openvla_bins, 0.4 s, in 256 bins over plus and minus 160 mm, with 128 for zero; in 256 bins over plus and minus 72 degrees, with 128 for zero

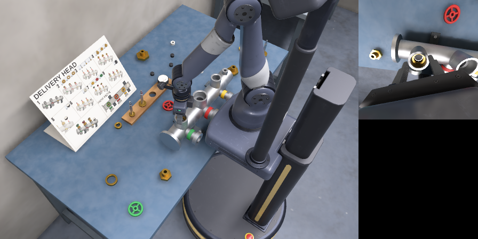R 7 -16 1327, -1 58 81, 17 -80 58, 53. Base. Camera 2026, 2 -58 -81

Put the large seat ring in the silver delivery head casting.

88 143 99 128 127 127 160 128 128 128
